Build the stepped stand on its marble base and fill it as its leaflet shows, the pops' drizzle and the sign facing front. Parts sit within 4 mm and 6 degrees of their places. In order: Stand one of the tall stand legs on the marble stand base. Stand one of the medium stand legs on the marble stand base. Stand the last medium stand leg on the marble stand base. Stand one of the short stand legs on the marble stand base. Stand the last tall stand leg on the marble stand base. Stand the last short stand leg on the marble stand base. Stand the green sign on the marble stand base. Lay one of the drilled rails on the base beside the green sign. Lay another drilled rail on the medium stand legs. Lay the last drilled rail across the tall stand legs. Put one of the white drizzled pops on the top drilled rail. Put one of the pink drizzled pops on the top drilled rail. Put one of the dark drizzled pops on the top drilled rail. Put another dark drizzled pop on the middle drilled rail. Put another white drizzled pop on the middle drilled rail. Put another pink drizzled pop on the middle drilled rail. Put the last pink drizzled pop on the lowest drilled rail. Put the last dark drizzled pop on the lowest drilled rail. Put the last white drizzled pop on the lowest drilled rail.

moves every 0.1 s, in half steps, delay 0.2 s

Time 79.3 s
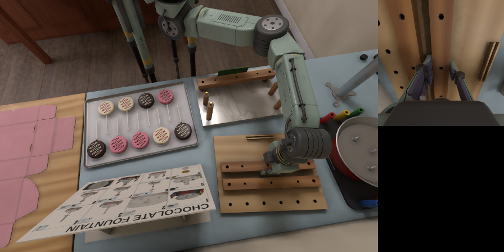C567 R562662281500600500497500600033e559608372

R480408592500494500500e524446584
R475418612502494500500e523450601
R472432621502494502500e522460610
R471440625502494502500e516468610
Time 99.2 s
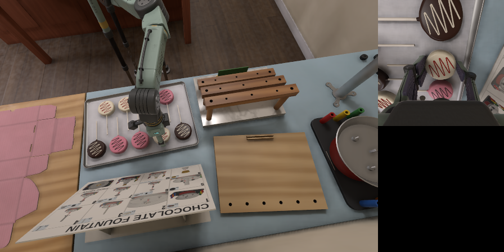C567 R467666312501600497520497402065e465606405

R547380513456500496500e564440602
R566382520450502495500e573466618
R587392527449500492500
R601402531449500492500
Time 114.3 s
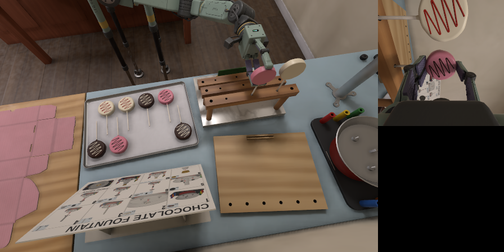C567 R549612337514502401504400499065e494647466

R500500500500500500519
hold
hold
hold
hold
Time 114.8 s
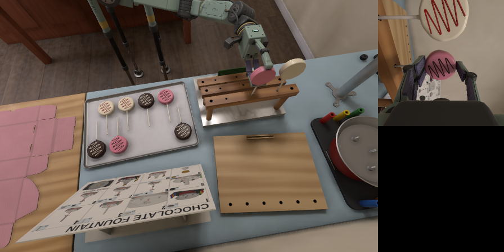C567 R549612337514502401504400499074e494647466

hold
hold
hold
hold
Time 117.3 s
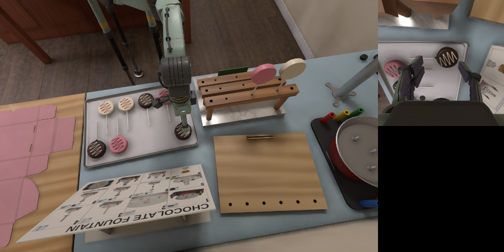C567 R488658320499600500520500402078e468608408

hold
hold
hold
R502520498
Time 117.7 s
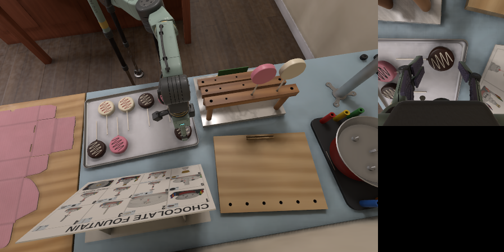C567 R488662317500600501520501402078e465610404

R500538498
R500544500
R500538500
R502524500
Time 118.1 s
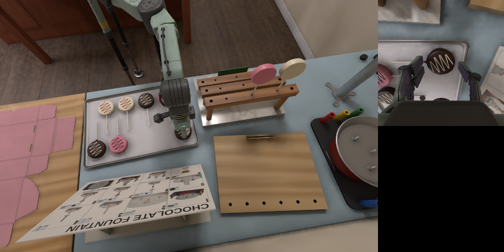C567 R488668317500600500520500402078e466613404

R500510500
hold
R500500500500500500484
R500500500
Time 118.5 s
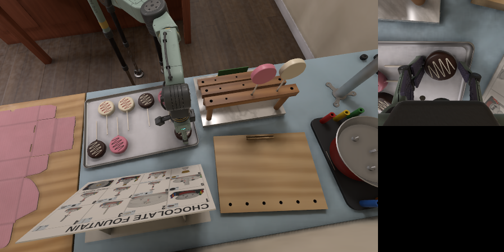C567 R488671317500600500520500402078e467615405

hold
hold
hold
hold
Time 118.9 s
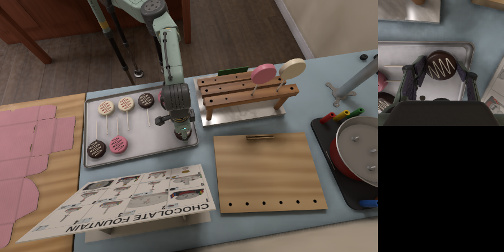C567 R488671317500600500520500402068e467615405

hold
hold
R500480502496500499500
R499458504490500499500e524468526
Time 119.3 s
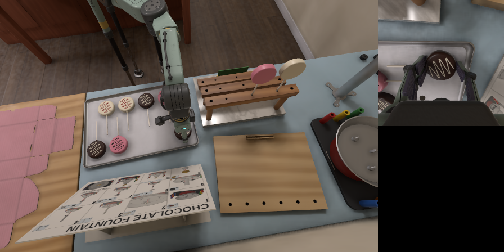C567 R488671317500600500520500402066e467615405

R501432510478500497500
R501414520464500497500
R504398529452500495500
R507382533442502493500e573452648
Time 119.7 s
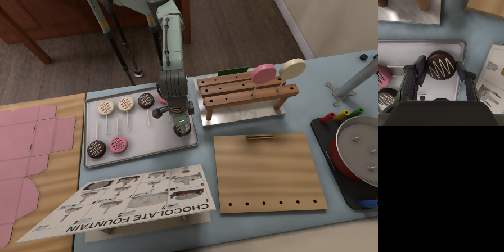C567 R488659319503599485520485403065e477607417

R511376534438502493500
R517374535436502493500
R529380535435500490500e536504639
R543382535431500490500e528522636
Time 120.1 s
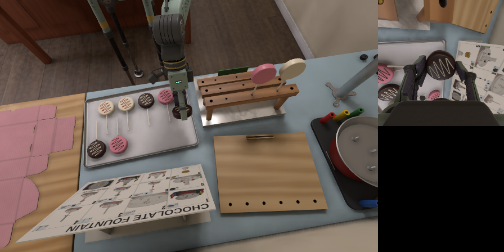C567 R490634326509583445517445418065e490600448

R559392535431502490500e523546621
R578404534433502490500e519574604
R599422531435500490500e515592577
R612442525439500491500e510606552
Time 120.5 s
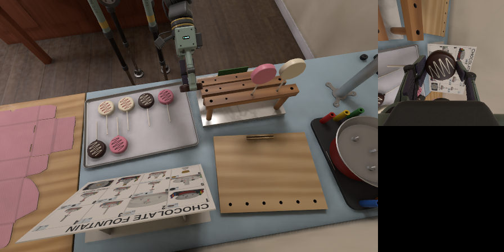C567 R499613332513553416512415449065e494604468

R607462514445500492500e506606525
R593478502454500493500e502590498
R568498490468498495500e501566482
R541510482482498497500
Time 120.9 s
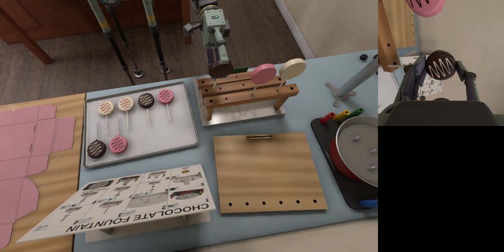C567 R520602336514514402506401487065e496623480

R516516484492498499500
R507518493
hold
hold
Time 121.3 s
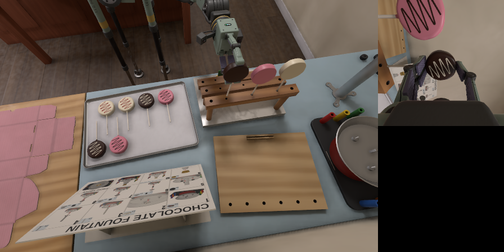C567 R528604334515502401505400499065e496634476

hold
R500506500
R500512500
R500514500
R500512500
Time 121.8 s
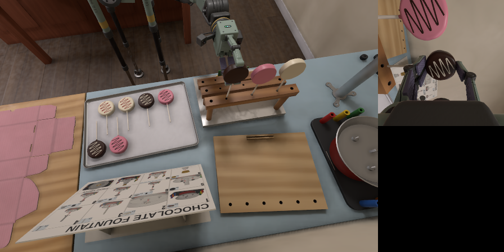C567 R528606334516502401505400498065e496635477

R500512500
R500512500
R500508500
hold
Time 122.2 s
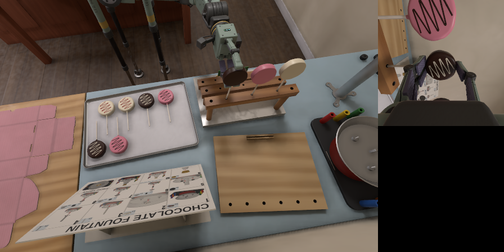C567 R528608334515502401505400499065e495637477

hold
R500508500
R500514500
R500516500
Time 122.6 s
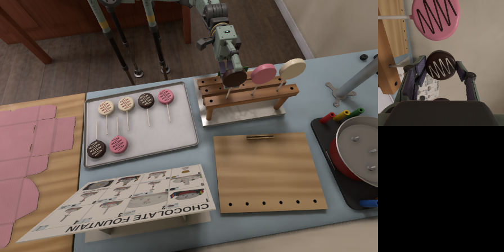C567 R528610334515502401505400499065e495638477

R500512500
Re499500504
hold
hold
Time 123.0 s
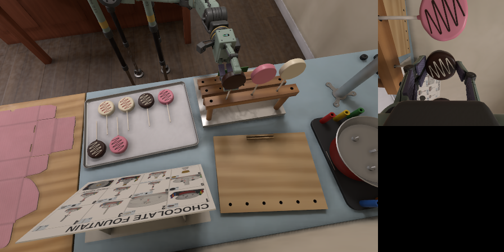C567 R528612334515502401505400499065e495639477

R500500500498500500519
hold
R500500500500500500500
hold
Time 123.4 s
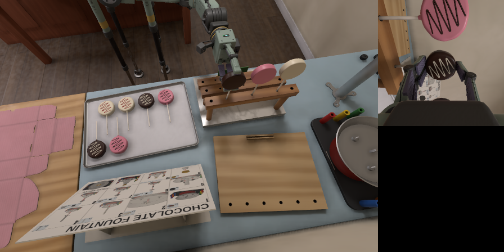C567 R528612334515501401504400499071e495640477

hold
hold
hold
hold
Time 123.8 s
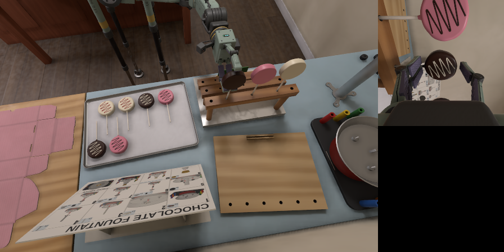C567 R528612334515502401505400499085e495639477

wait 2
R499500506
R500500516
R498500530
R490500537504500501500e496496538
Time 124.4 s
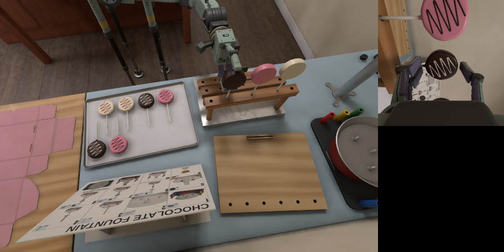C567 R528612335516502401505400499085e495640479

R471508534514500502500e498476540
R444518522526502504500e501456533
R415530502538502506500e504438511
R391542482546500507494e507428483
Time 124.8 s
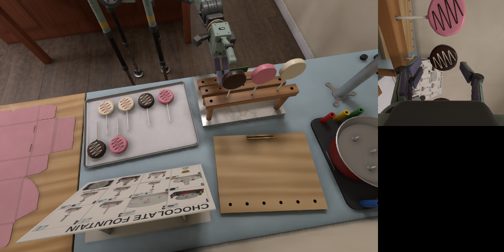C567 R522614342515511402506401490085e495636486

R377544468547500507500e507418453
R376546461546500507500e505418436
R375548457546500507500e500420415
R379544456544500506500e493424398
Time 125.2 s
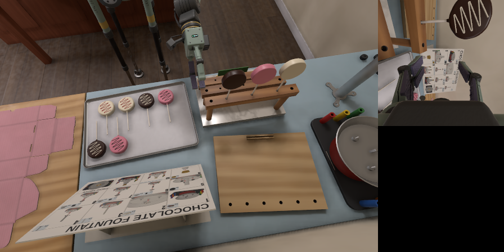C567 R497623336514543411511410458079e496620478

R377548455543500508500e484432388
R376544451543500508500e474438377
R380544452542500506500e463448371
R378544452542500506500e451460365
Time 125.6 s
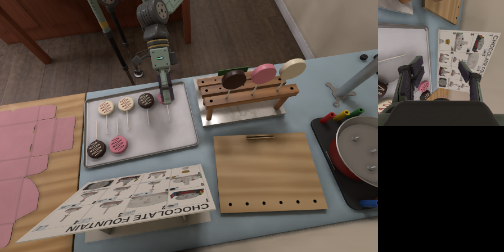C567 R472633327511569428515428433079e493606455

R380544452542500506500e439472364
R380544452542502506500e427482364
R380544452540500506500e417496366
R378546450540500506500e403508366
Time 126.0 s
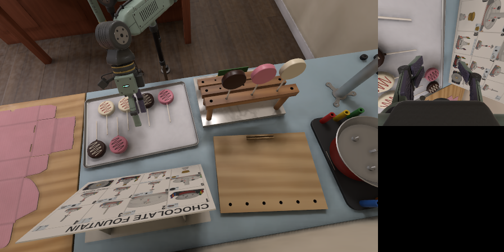C567 R449641318508586449518448416079e484600434

R380548450540500506500e387516374
R382548452539500508500e374526382
R385548455536500505500e364534395
R399546459532500505500e359536412
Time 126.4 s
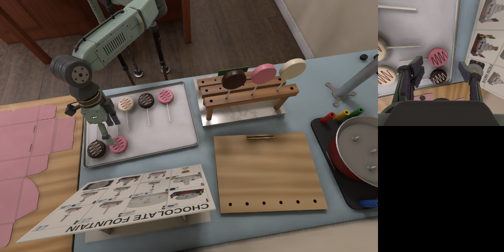C567 R421652306503598480520480404079e457602400

R424542470524500504500
R451532479514500502500
R479518489
R495506495500500500500
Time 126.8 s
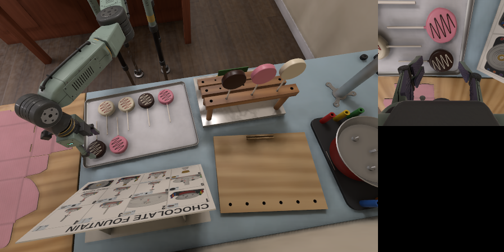C567 R404661300500600500520500402079e432610385

hold
hold
R502516500
R504532503
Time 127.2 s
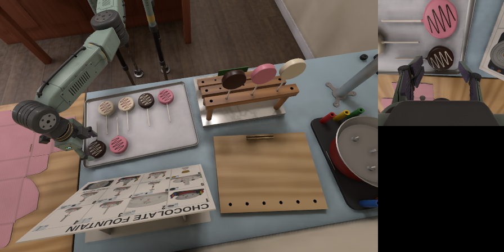C567 R403662299500600500520500402079e430610385

R504544503
R502542500
R502528500
hold
